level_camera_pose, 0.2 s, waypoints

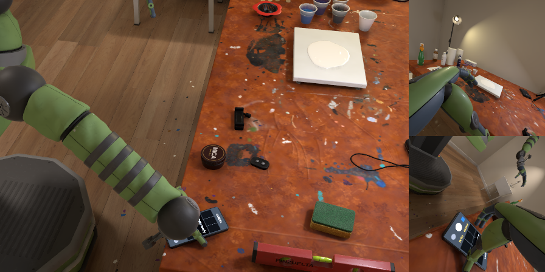R -3 937 682, 38 91 20, -39 -4 92, 88, tips 15 -11 143, 23 92 144, 6 93 144. L -90 733 1360, 63 60 -50, -73 24 -64, 118, tips 15 27 141, 23 -110 144, 6 -110 144. Camera 953, 1 69 72, 100 -2 0
R499734420538591520461496592088t500500500i500500500m500500500 L477683590563560450427524436118t500500500i500500500m500500500

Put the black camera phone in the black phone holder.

R499735421538591519461497592079t500506501i500495500m500495500 L478683590563560450427524436118
